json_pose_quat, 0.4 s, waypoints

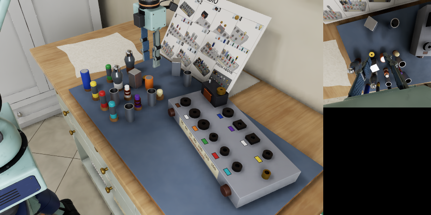R 558 152 128, 0 0 -100, 5 -100 0, 45. Base. Camera 117 -523 600, 44 61 -66, 81 -59 0
{"arm": {"position": [0.558, 0.152, 0.128], "rotation": [0.001, 1.000, 0.027, 0.000], "gripper": 0.045}, "base": [0.000, 0.000, 0.000]}

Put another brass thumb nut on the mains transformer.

{"arm": {"position": [0.552, 0.173, 0.115], "rotation": [0.002, 0.987, 0.162, 0.001]}}
